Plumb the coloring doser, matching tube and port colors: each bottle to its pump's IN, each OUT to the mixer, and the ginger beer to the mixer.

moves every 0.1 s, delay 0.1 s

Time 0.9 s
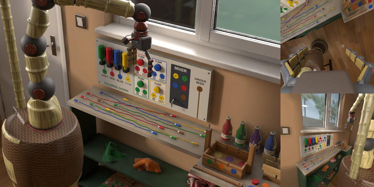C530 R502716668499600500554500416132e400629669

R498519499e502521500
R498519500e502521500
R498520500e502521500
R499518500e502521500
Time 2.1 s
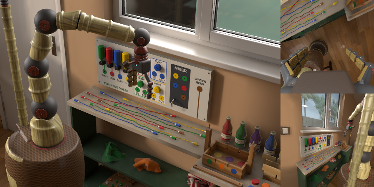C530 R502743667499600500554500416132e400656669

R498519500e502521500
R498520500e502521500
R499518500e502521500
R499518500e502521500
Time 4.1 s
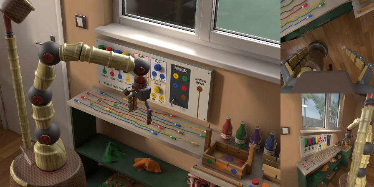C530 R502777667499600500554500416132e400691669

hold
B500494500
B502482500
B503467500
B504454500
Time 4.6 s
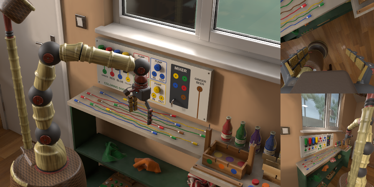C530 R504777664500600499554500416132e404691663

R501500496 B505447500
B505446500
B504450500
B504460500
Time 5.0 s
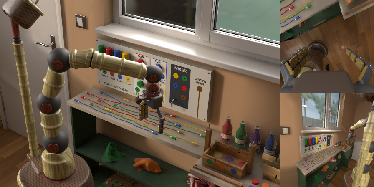C530 R519777646499600500554500416132e418691645

B503474500
hold
hold
hold
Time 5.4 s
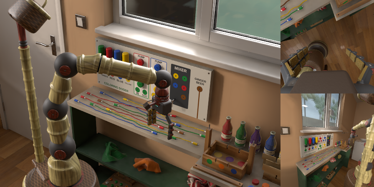C530 R525777639499600500554501416132e422691640

hold
hold
hold
hold
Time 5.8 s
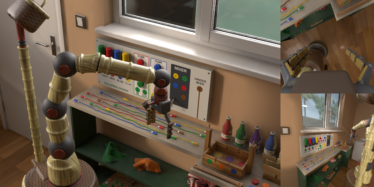C530 R525777639499600500554500416132e422691640

hold
R493501510500496500460
R487504521500492500460
R481506532500489500460
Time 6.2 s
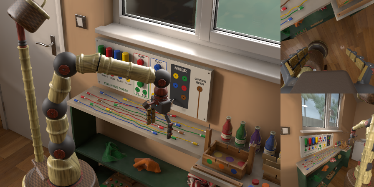C530 R523778642499600500558500418132e420690641

R477507540500486500500
R474509545501483500460
R473509546501483500460
R473509547501483500460
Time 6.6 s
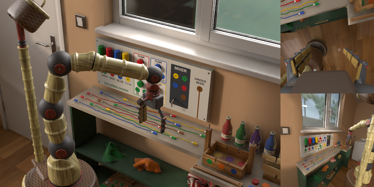C530 R513782659499600499574500433110e413690641

R473510548501482500460
R473510547501482500460
R473510547501482501460
R472509547502482501460
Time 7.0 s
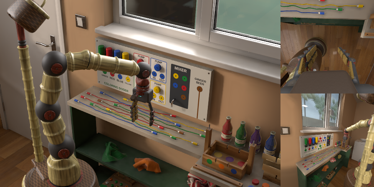C530 R502787680500600498589499455073e409690641

R473509547502482501460
R473510547501482500461
R473511547501483500500
R473510547502483501500
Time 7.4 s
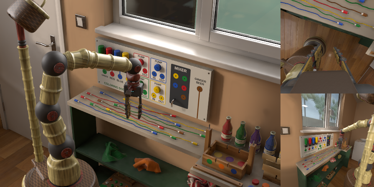C530 R491791700501600498598499480036e410691643

R473509547502482501500
R473509547501482501500
R473510547501482501500
R474510547502482501500
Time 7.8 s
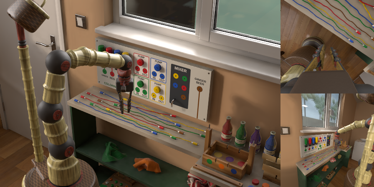C530 R479796721500600498600500506020e414691649

R474510546502482501500
R473510547501482500500
R473510547501483500500
R473510547501483501500
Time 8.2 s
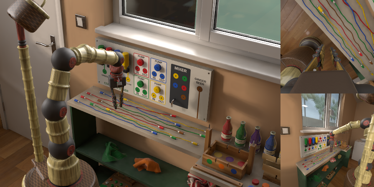C530 R468801741501600498595500532020e418693660

R474510547502482501500
R474510547502482500500
R474510546501482500500
R474511546501482501500
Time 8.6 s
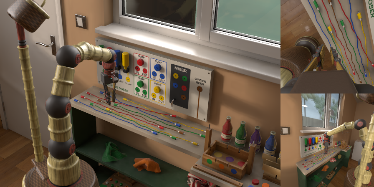C530 R456806762501600499583500556020e420697674

R476514543501482501500
R482522532501482500500
R488529521502484500500
R495528510502488501500
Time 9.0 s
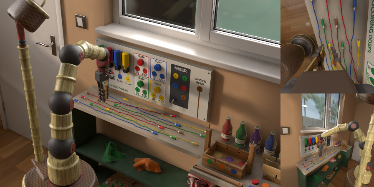C530 R447815778501600498565500576020e420703687

R499521503501491501500
R500511499
R500503498501499500500
hold
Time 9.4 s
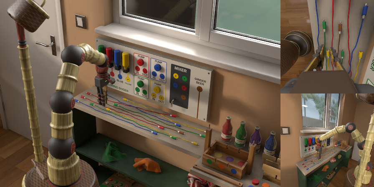C530 R446823780500600499557501582020e421705690

R500498499
hold
hold
R500497498
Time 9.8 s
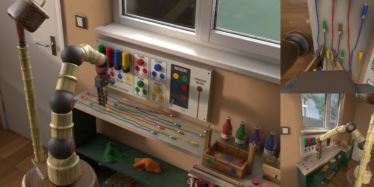C530 R446823780500600500557500582020e421705690

hold
hold
hold
R507501495500499500500
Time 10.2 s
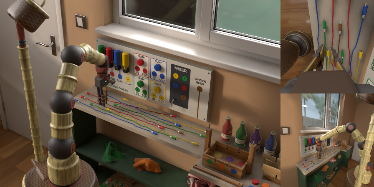C530 R446822780500600500557500582020e421704690

R515505490
R520509487500498500500
R521510486
R516512489500499500500
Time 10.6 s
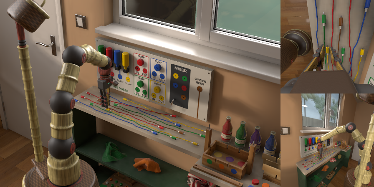C530 R453826776500600500555500583020e424705689

R509513493
R503513497
R501511498
R501511498500499499491
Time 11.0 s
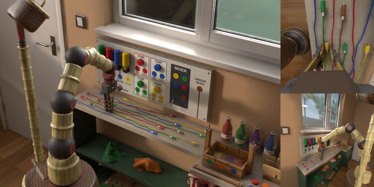C530 R456830774500600500555500584020e425706690

hold
R501511499500500500500
hold
hold
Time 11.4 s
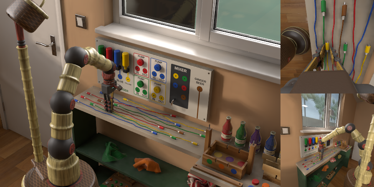C530 R456830774499600499555501584020e426707691

hold
hold
hold
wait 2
R503500501502500499500
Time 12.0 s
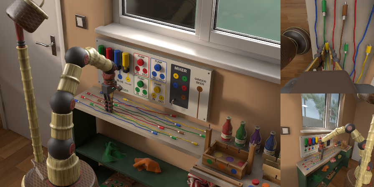C530 R456830773499600498555502584013e426707691

R503489501503502499500
R503477501505507500500
R502468500506512500500
R502470500506516500500
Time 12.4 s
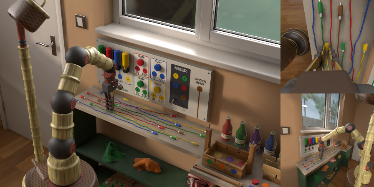C530 R458825775499600503561499579013e425703686

R503478502506517501500
R504484503507517502500
R505486503507517502500
R505486502506517501500
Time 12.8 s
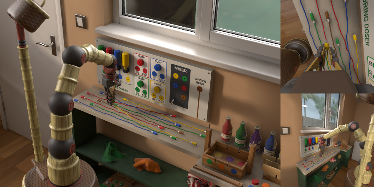C530 R459816776499599512579493561013e423700680

R504487502506517501500
R504488503506517501500
R504489503506518501500
R504489503506518501500
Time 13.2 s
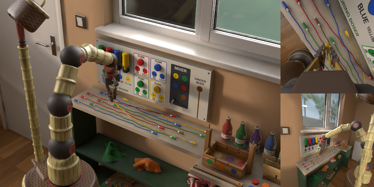C530 R461812777502598521592490538013e422699675

R504489502506517501500
R505489502506517502500
R505489502507517502500
R505489503507517501500
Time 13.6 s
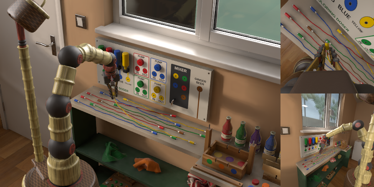C530 R463808779507596528599490512013e420697671

R504489502506517501500
R504488502506517501500
R504489502506517501500
R504489503506517501500
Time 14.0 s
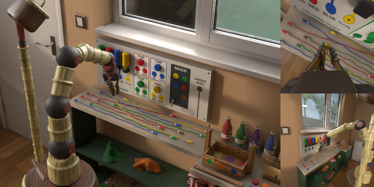C530 R465804781513593535599491485013e419696668

R505489503506517501500
R506489504507517501500
R507491505507517501500
R508493508506516501500
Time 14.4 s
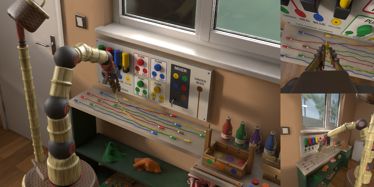C530 R468800783521590539591496460013e417696666

R509495510505514501500
R510499512503510501500
R510502512502505500500
R507501508
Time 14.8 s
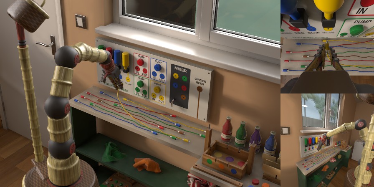C530 R472799788527588540583500444013e419697671

hold
hold
hold
hold
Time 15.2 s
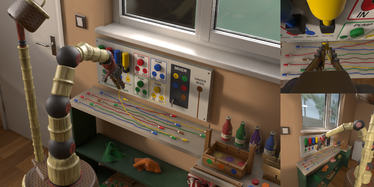C530 R473800789528587540583500444013e419697672

hold
R506498504500501501500
R511496509
R511495511
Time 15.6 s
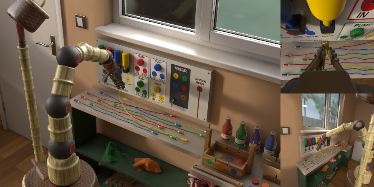C530 R475800791527588540582500443013e421698674

R506494508
R503493505
R503494503
R504495502
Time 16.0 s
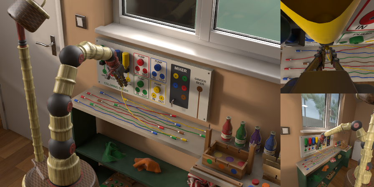C530 R477798795527588539582500443013e422699677

R505495502
R503494501502500499500
R500492499503500498500
R499488499504500497500
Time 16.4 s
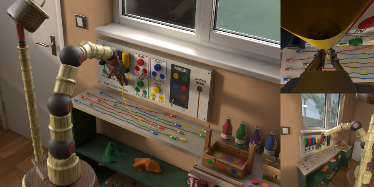C530 R478797795527587540582500443013e422699676

R499486499505500497500
R499486499505500497500
R500490500504500497500
R500496500
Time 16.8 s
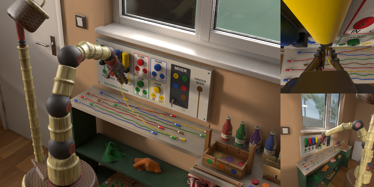C530 R478794795531584545582500443013e420698673

R501500500
hold
hold
hold
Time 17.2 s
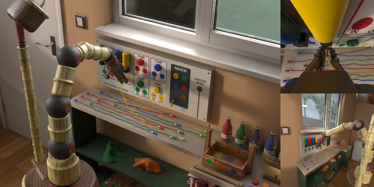C530 R478794795532583546582500443013e420698673

hold
R500500500501500500493
R500499500501500500493
R501499500500500500493
hold
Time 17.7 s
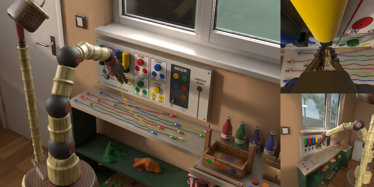C530 R478794795531583546582500443013e420698672

hold
hold
hold
hold
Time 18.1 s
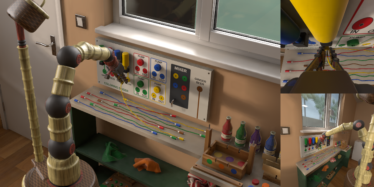C530 R478794795531583546582500443012e420698673

R501500500503500499500
R501501500507499496500
R502501500507498495500
R502499502503499497500
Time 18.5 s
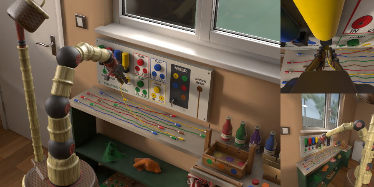C530 R478795795534579552583501444012e419698670

R503498504499500498500
R504498506499500498500
R505499507500500498500
R507499509500500497500
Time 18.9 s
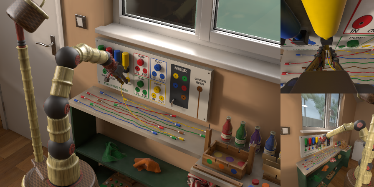C530 R478795795536578551583498445012e419698672

R507499509500500496500
R507500509500500495500
R508500510500499495500
R508501510500499495500
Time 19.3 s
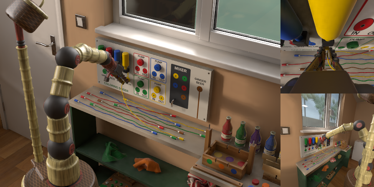C530 R478795796540578549583492444012e419699674

R506500508500499496500
R504500504
R502500502
R501500500
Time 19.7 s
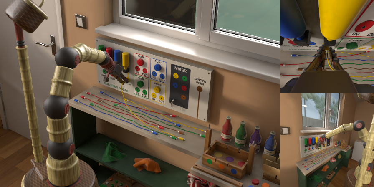C530 R478795796542577548583489445012e418699673

R501500500
R501500500501500499500
hold
hold
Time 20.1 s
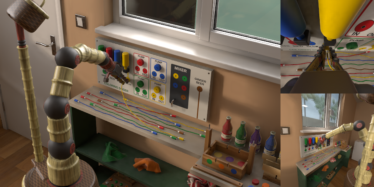C530 R478795796543576548582488445012e418699672

hold
R502499501
R503499503500500501500
R505499506501500502500
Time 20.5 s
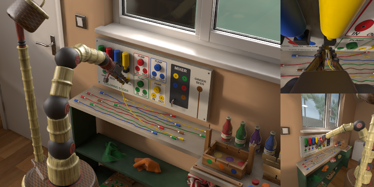C530 R478795796543577548583489445012e418699673

R507499509503500504500
R509500512504500504500
R510500512505500504500
R509500511506500504500
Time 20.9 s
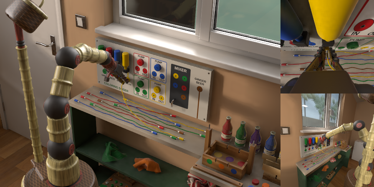C530 R479795796537578550583496444012e420699674

R507500507
R503500503504500500500
R502499501
R501499500
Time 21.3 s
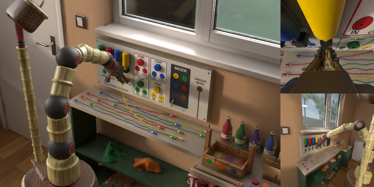C530 R479795796535577553583500445012e419698671

hold
hold
R501499500501500500510
R501499500500500500507
hold
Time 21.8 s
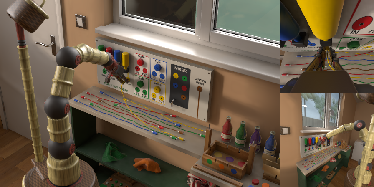C530 R479795796535577553583500445012e419698671

R501499500
hold
hold
R497495494
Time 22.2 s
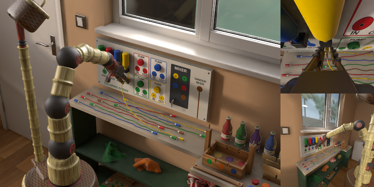C530 R479795796535577553583500445019e419698671

R493490487
R492485476500502501500
R496482465499506502500
R507485458497510503500
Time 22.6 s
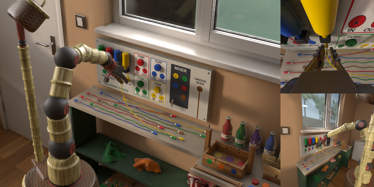C530 R477791790536577552582501443019e416695662

R520492456496513504500
R530498457495516505500
R533500457494517506500
R533500457494517506500
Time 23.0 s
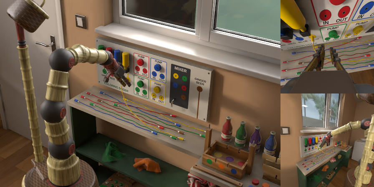C530 R486788771540582540569502428019e415694655

R534501458495518506500
R536503459496518506500
R537506461497517506500
R538508462497517507500
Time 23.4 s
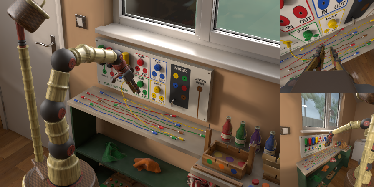C530 R501790754540588525548503413019e418694655

R538509463498517507500
R539510464499517507500
R538510464499518507500
R538511465499518507500
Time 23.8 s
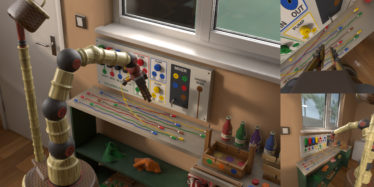C530 R517795739534593514525505403019e426695659

R538510465500517507500
R538510465500516507500
R538510465499517507500
R538511465499517507500
